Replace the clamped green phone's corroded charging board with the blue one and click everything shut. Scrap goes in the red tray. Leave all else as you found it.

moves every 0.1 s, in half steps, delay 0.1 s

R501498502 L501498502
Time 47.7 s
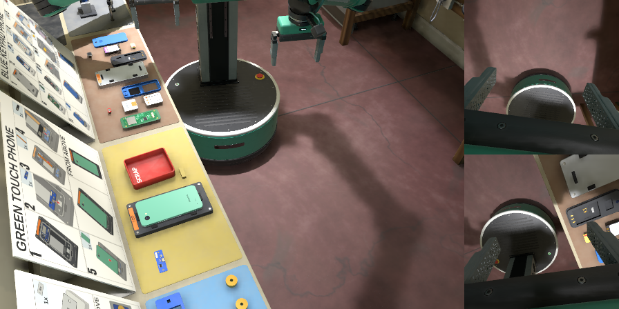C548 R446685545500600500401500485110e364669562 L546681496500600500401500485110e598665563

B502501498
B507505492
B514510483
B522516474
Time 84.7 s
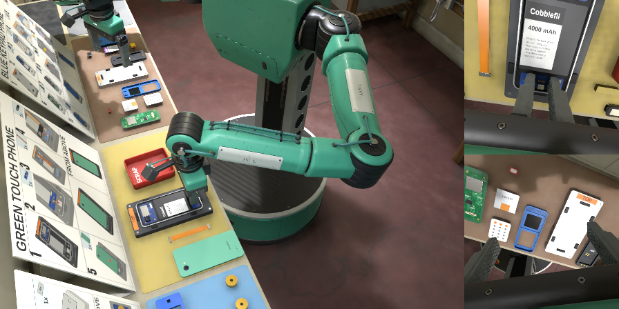C548 R419685505500600500421500561110e374670576 L479713404501600500462500593017e570671401

L502496499
L498478494
L493460481500500500504
L479464454e477476500
L467478429
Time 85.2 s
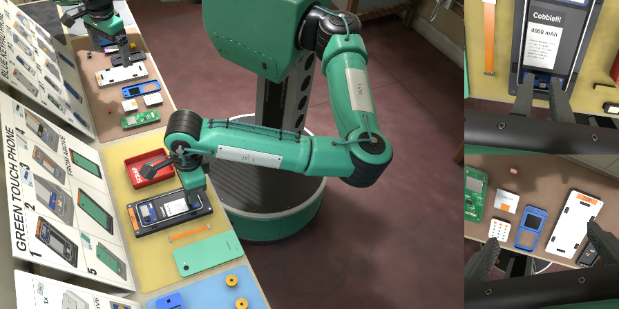C548 R419685505500600500421500561110e374670576 L478709402501600501462500593021e569669401

L461496416
L461508416
L467516429
L477518449
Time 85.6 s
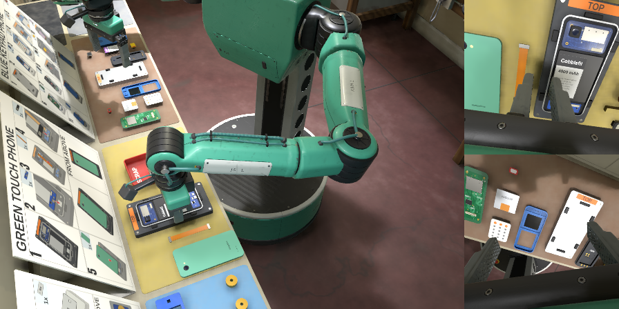C548 R419685505500600500421500561110e374670576 L471707386501600501462499593021e560667401

L488512473
hold
L502500499
hold
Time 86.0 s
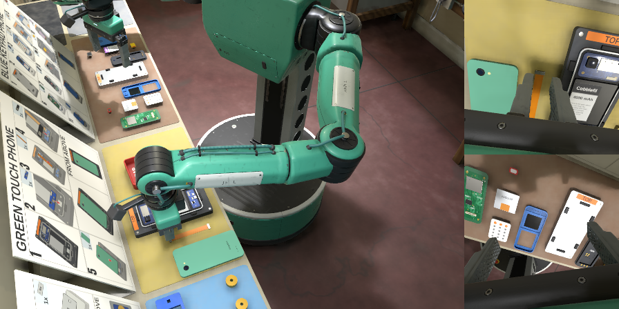C548 R419685505500600500421500561110e374670576 L467710379501600501462500593021e556667402

L502502499
L499518498
L499536496
L499538498
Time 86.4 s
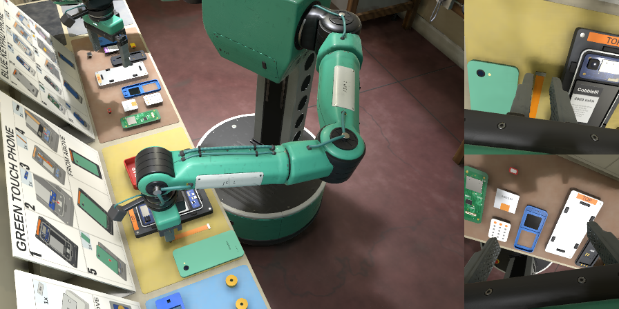C548 R419685505500600500421500561110e374670576 L467712378500600500462500593021e556668402

L500526500
L501512502
hold
hold
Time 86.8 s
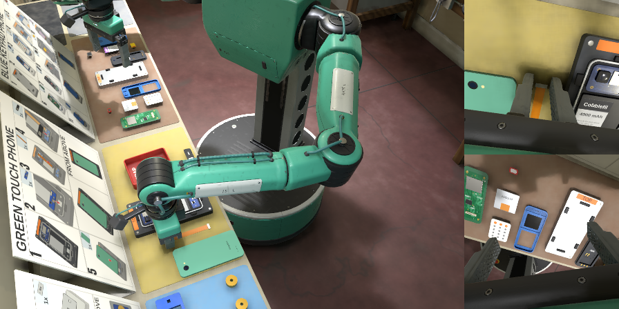C548 R419685505500600500421500561110e374670576 L467718378500600500462500593021e556671402

L503502501502500499497
hold
L501502502500500500497
hold
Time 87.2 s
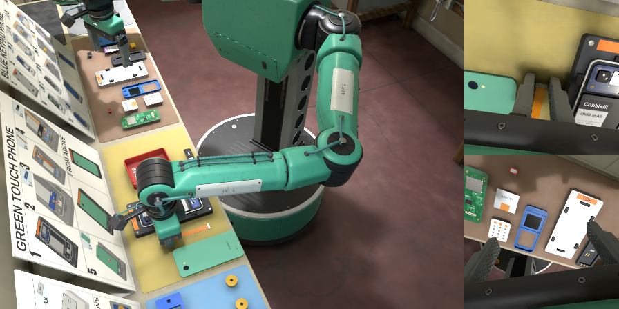C548 R419685505500600500421500561110e374670576 L467718378501600501462500592016e555671402

L501502502500500500497
Le498494501
hold
L501498502
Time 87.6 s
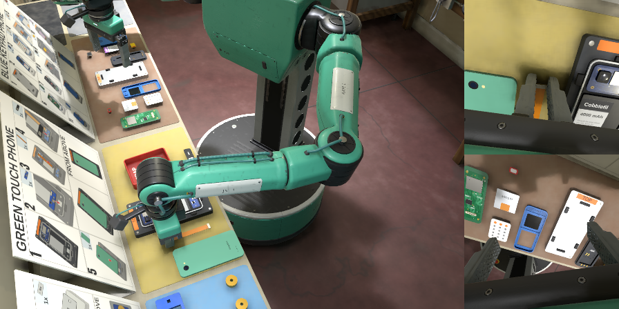C548 R419685505500600500421500561110e374670576 L467718378500600500462500592015e556671402

L501492502
L501478502
L503462501
L503456503
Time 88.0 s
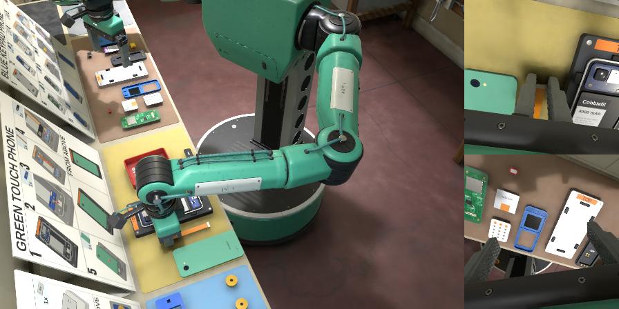C548 R419685505500600500421500561110e374670576 L467715378501600500462500592015e555669402

L503460503
L501474502
hold
hold
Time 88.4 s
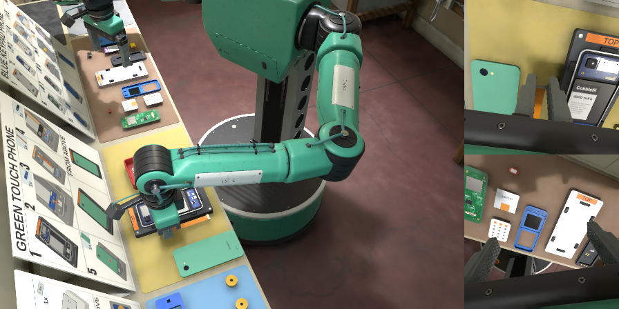C548 R419685505500600500421500561110e374670576 L467708378500600501462500592015e555666402

hold
L491492521
L477484542
L460484566500502500500
L454492579
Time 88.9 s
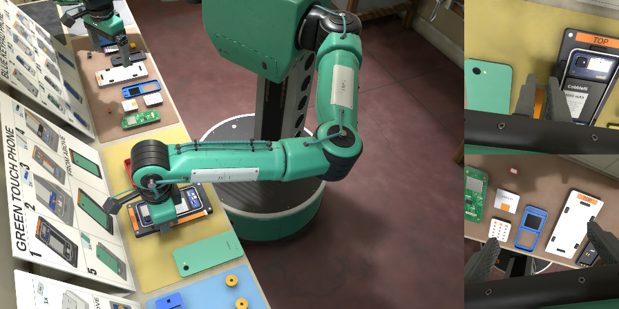C548 R419685505500600500421500561110e374670576 L464707382500600501462500592015e553666402

L456510578e463504509
L465524562
L479530535
L494526513
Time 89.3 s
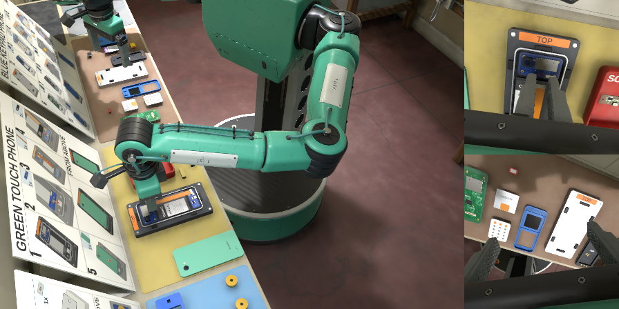C548 R419685505500600500421500561110e374670576 L455709397501600500463500593015e546667404

L501514502501502502500
hold
hold
hold
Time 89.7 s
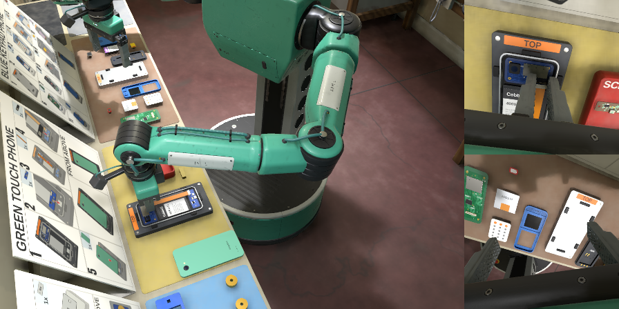C548 R419685505500600500421500561110e374670576 L454713398500600501463499593015e546669404

L503500501500500500505
hold
hold
L503500501500500500497
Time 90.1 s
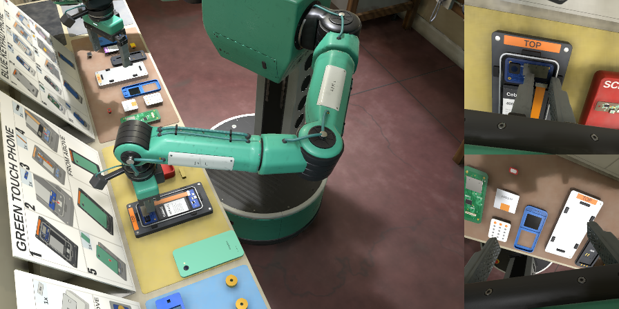C548 R419685505500600500421500561110e374670576 L454713398500600501463499593019e546669404

hold
hold
L503498501
L503492501
L505488502
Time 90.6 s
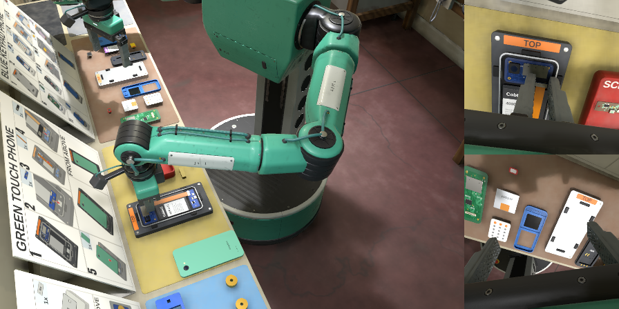C548 R419685505500600500421500561110e374670576 L454713398500600501463499593016e546669404

L508484504500498500500
L522488507500498500497
L539492513500500500509
L549498516500500500497
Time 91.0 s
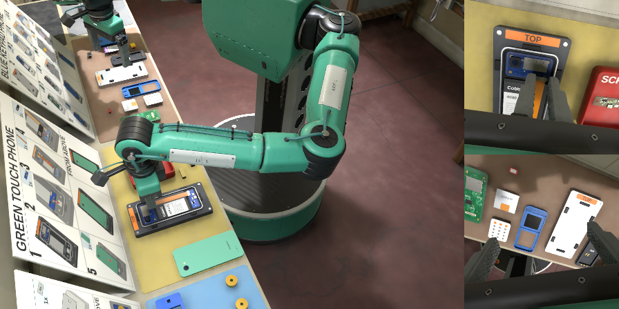C548 R419685505500600500421500561110e374670576 L456710399500600501463499593013e547668404

L547500517
L535504513
L521504509500500500497
L510506505
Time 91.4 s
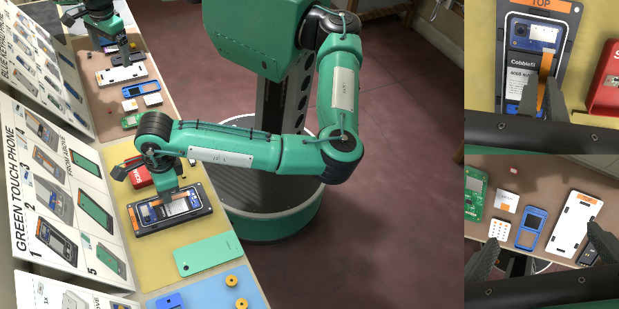C548 R419685505500600500421500561110e374670576 L465711402500600501463500593010e556669402

L505506502500500500497
L503506501
L501504502
L501504502
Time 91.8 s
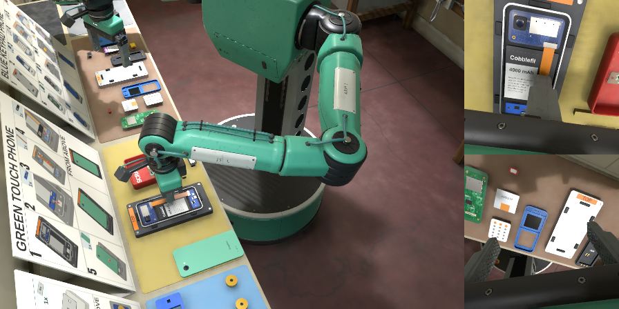C548 R419685505500600500421500561110e374670576 L466712403500600501463500593000e557670402

hold
hold
L505482507500500500515
L507462519500500500540e497476499
L514460548500500500540
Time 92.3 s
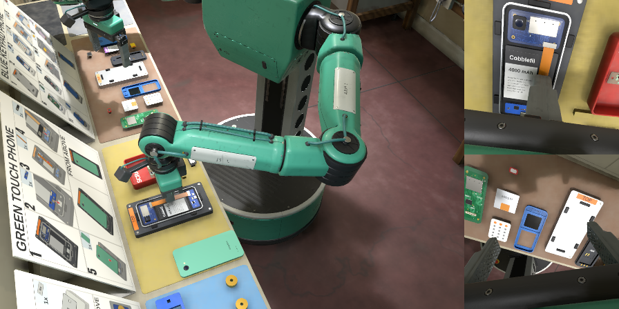C548 R419685505500600500421500561110e374670576 L466712403501600501463500593000e557670402

L520476578500500500540
L526490593500500500529
L527496597
L524502594
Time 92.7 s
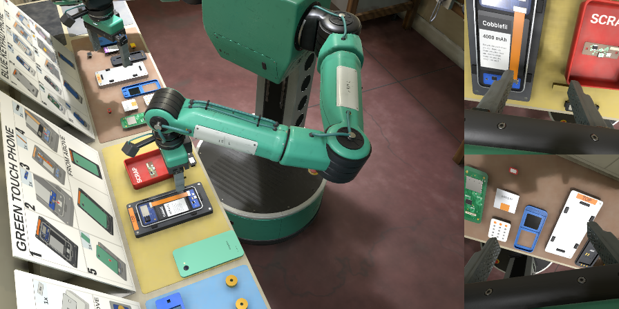C548 R419685505500600500421500561110e374670576 L469706417500600500463500593069e559667401

L522510590
L520516578503500501500
L515518558e496506501
L510512533e496504501
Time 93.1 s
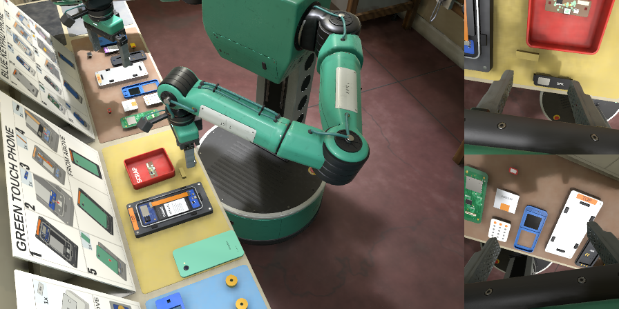C548 R419685505500600500421500561110e374670575 L474708435500600500462500593069e558670402

hold
hold
hold
L503516501
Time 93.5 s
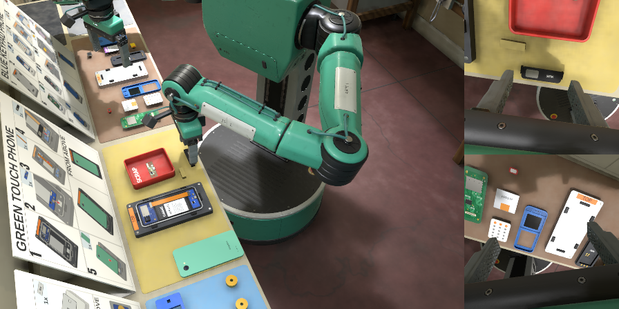C548 R419685505500600500421500561110e374670576 L475710439500600501462499593069e558670402

L503534503
L503536503500498500500
L503524501
hold
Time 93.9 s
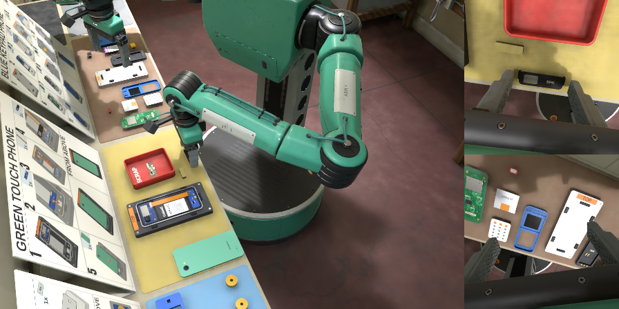C548 R419685505500600500421500561110e374669576 L475715440500600501462499592069e558673402

L501502502
hold
L501500502500500500497
hold
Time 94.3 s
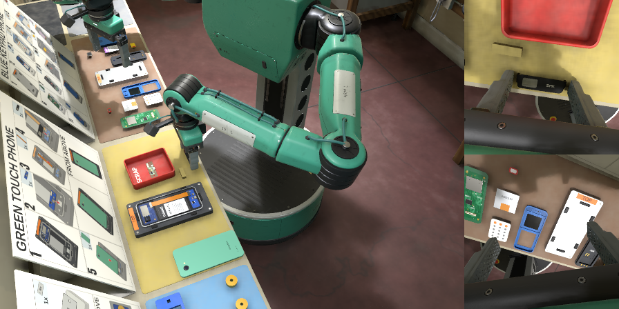C548 R419685505500600500421500561110e374669576 L475717440500600501462499592068e558674402

L502498499500500500497
hold
L503498501500500500497
hold
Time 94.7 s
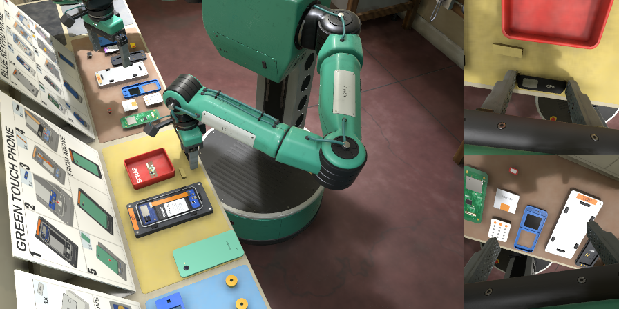C548 R419685505500600500421500561110e374669576 L475717440500600501462499592061e558674402

L503498501500500500497
hold
L502496499
L500492500
L501484502
L503474501
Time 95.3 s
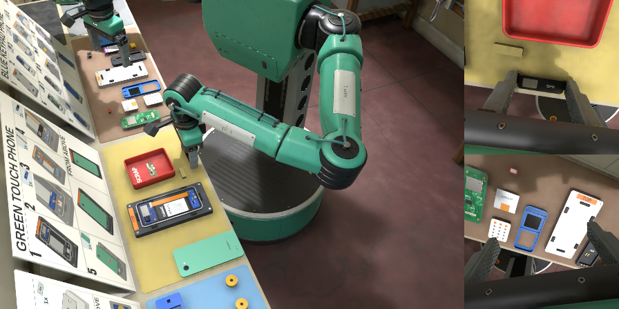C548 R419685505500600500421500561110e374669576 L475716439501600501462499592061e558673402

L503466501
L503462501
L503470501
L502484499
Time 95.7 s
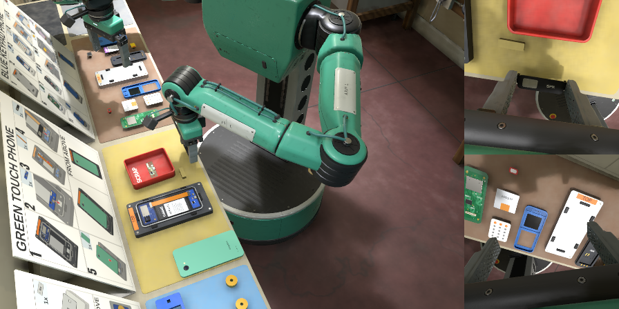C548 R419685505500600500421500561110e374669576 L475710440500600501462499592061e558670402

hold
hold
hold
L505492479
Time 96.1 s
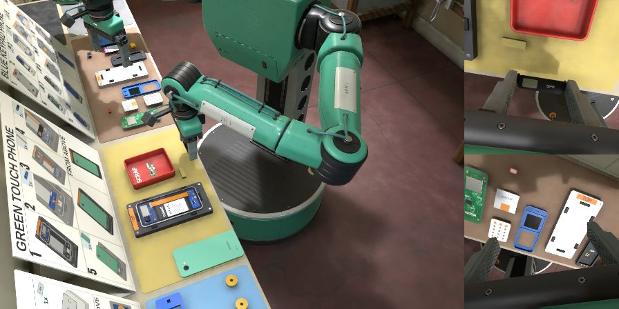C548 R419685505500600500421500561110e374669576 L475708439501600501462499592061e557670402

L506486453
L510486424
L512490406498502501500
L513494397e539494496
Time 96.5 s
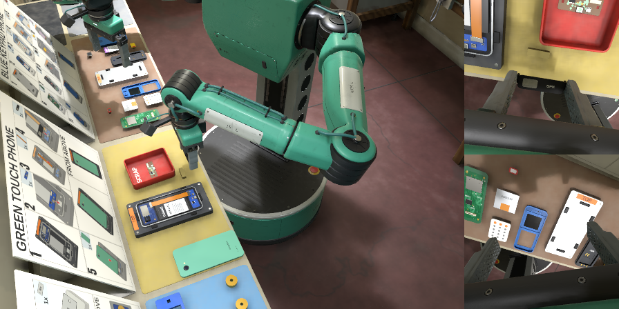C548 R419685505500600500421500561110e374669576 L476706428501600501462499592061e562669401

L513498397e529492498
L511508409e521498499
L510518424
L507524455
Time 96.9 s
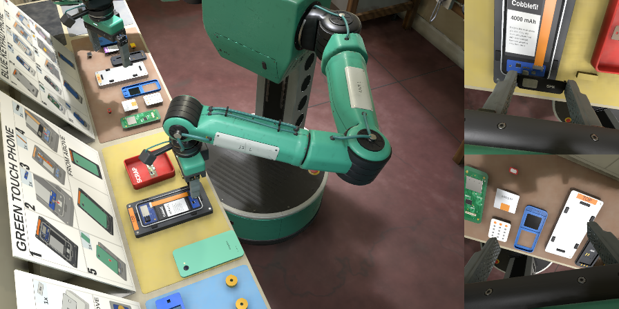C548 R419685505500600500421500561110e374670576 L478707407500600501463499593061e569668401

L505522483
L502514499
L501504502
hold
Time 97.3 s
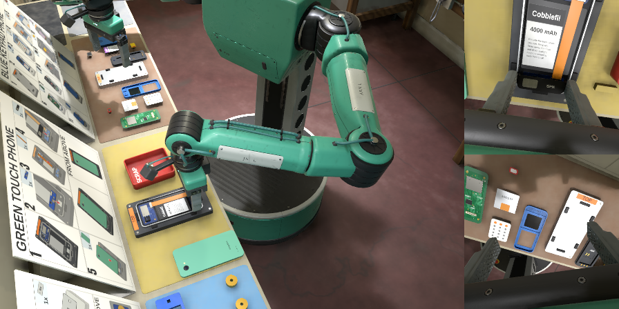C548 R419685505500600500421500561110e374670576 L479711403500600501462500593061e570670401

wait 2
L501502504500500500490
L501504504500500500490
L501504504500500500490
L501504502
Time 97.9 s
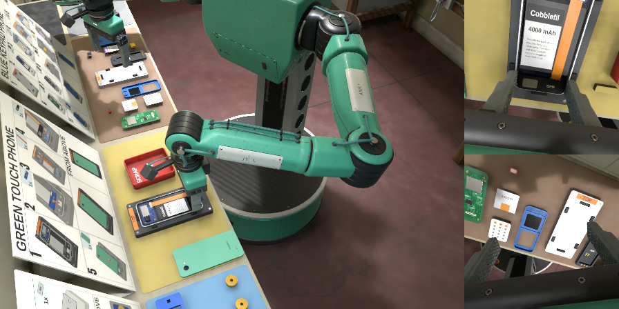C548 R419685505500600500421500561110e374670576 L479712404500600501462500593060e570670401

hold
L503500501500500500514
L503498501500500500508
L503496501
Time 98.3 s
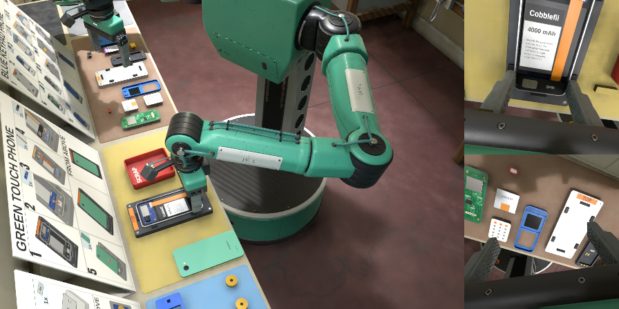C548 R419685505500600500421500561110e374670576 L479713404500600501462500593074e570670401

L501488502
L503480501
L503482501
L505490502
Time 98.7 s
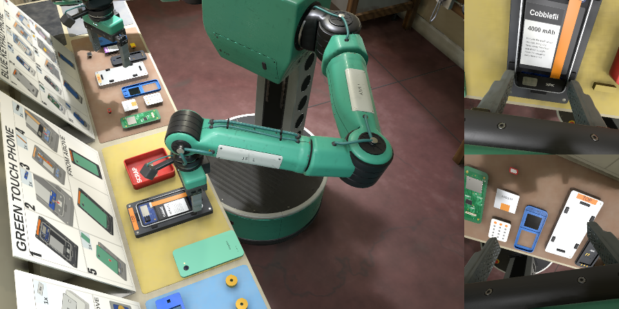C548 R419685505500600500421500561110e374670576 L479711404500600501462500593068e570670401

hold
hold
L503498501500500500462
hold
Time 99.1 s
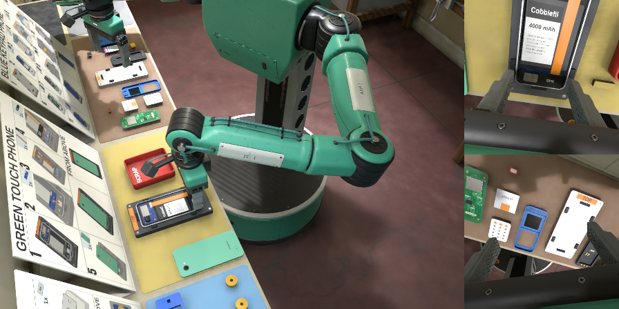C548 R419685505500600500421500561110e374670576 L479710404500600501462500593068e571669401

hold
hold
L501500502
L501506502
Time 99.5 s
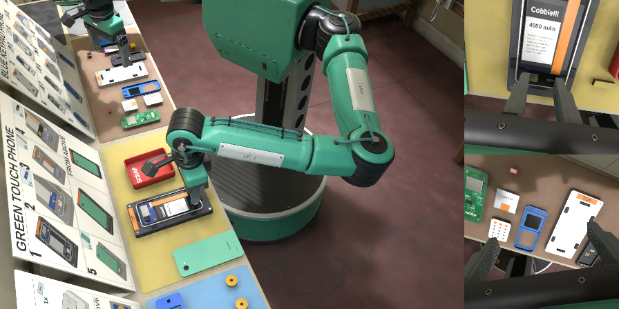C548 R419685505500600500421500561110e374670576 L480710404500600501463500593030e571669401

L501514502
L501514502
L502510499
hold
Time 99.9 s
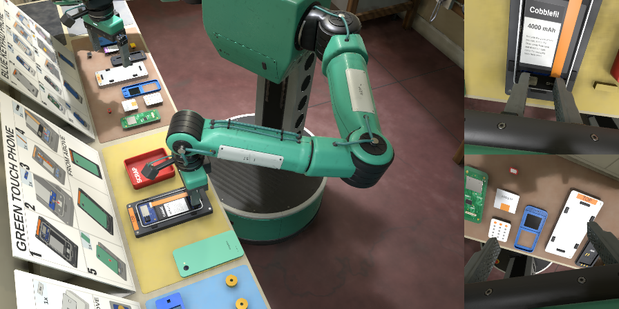C548 R419685505500600500421500561110e374670576 L479712404500600501463500593030e571670401

hold
hold
L505480485500500500519
L513460465500500500540
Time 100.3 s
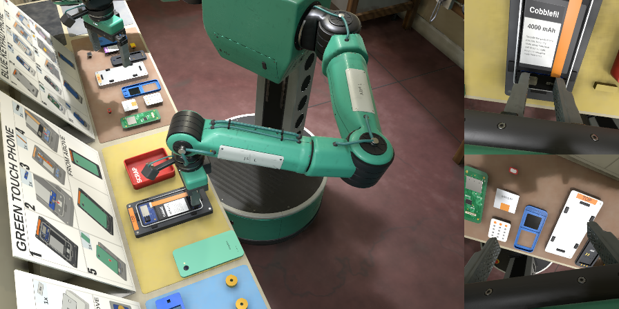C548 R419685505500600500421500561110e374670576 L480712404500600501463500593031e571670401

L523464434500500500538
L530484408e519484499
L534500391
L532504390
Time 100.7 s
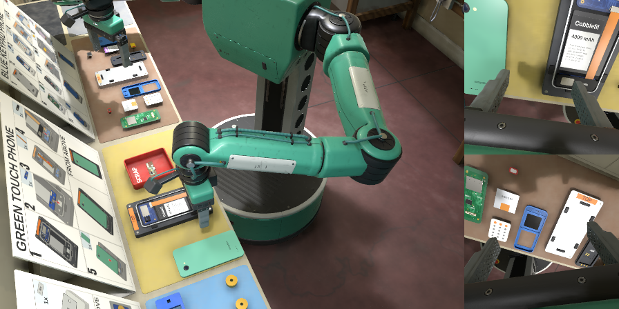C548 R419685505500600500421500561110e374670575 L484707388500600501463499593079e574667400

L528514409
L523520430
L513516461
hold
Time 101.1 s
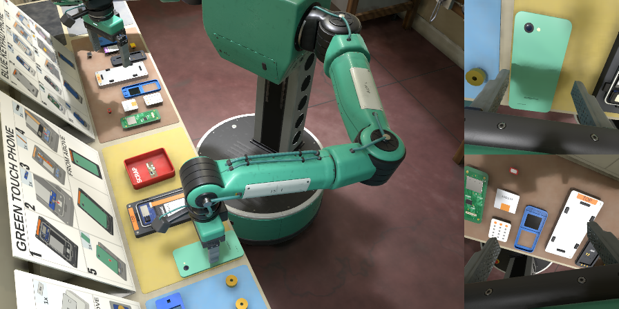C548 R419685505500600500421500561110e374670575 L489710370500600501463499593079e576668401

L501498502
hold
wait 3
L499498503
hold
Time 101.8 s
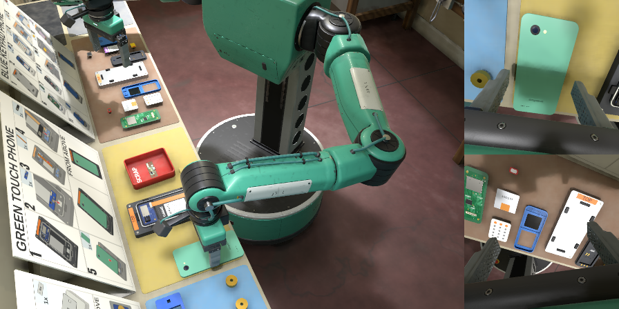C548 R419685505500600500421500561110e374670575 L490710370500600501463500593079e576668401

hold
hold
L503518501500498500500
L503534501
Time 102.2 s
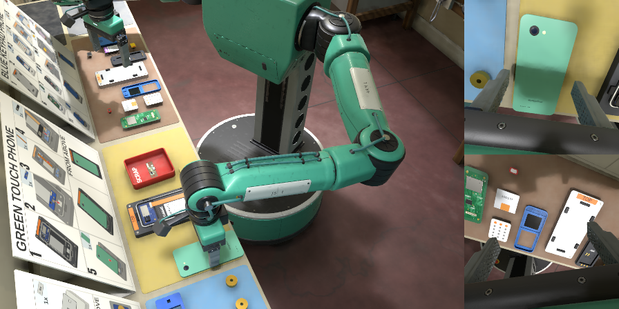C548 R419685505500600500421500561110e374670575 L489710370500600501462500593079e576668401

L503538501
L500524500
L501512502
hold
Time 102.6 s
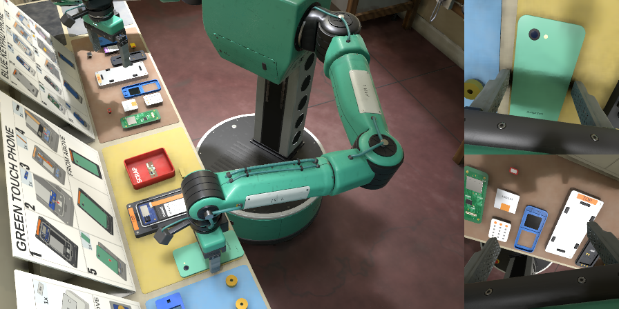C548 R419685505500600500421500561110e374670575 L489717370500600501462500592079e576671401

hold
L501498502500500500493
hold
L501498502500500500493
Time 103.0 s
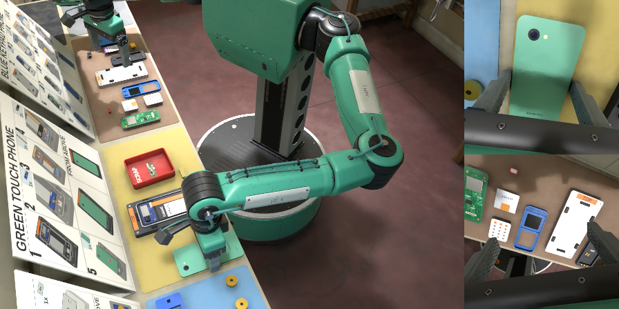C548 R419685505500600500421500561110e374670575 L489717370500600501462500592072e576671401

L501498502500500500493
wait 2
L503496501500500500493
L503494501500500500504
L501488502
L501478502
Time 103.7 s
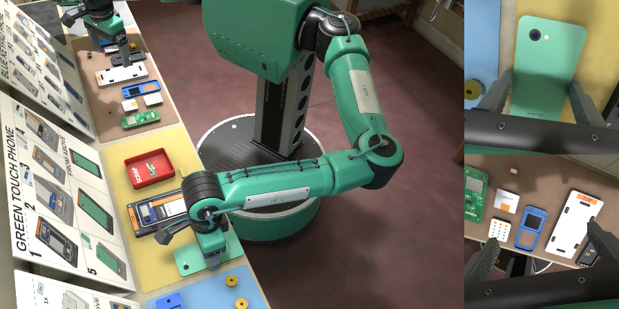C548 R419685505500600500421500561110e374670575 L489717370501600501462499592069e576671401

L501468502
L501462502e491482499
L501462502e491480499
L502474499e496484500
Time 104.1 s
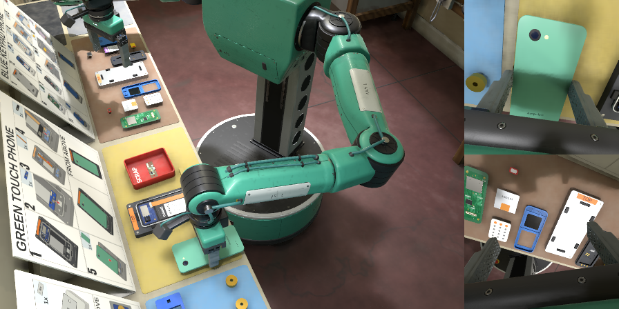C548 R419685505500600500421500561110e374670576 L489712370501600501462499592069e576669401

Le496496500
hold
hold
L487490522
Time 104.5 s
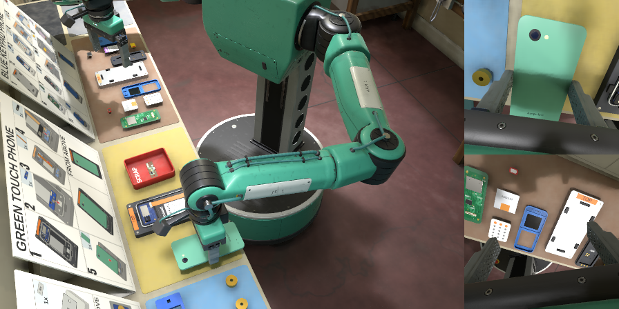C548 R419685505500600500421500561110e374670576 L489709370501600501462499592069e575667401

L468482542
L449482564
L439490576
L433496584
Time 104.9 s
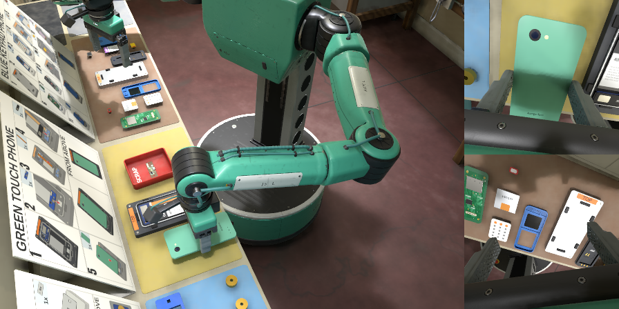C548 R419685505500600500421500561110e374670576 L483706377500600501462500592069e571666400

L433498584e442498504
L439510578
L451520563
L471528538
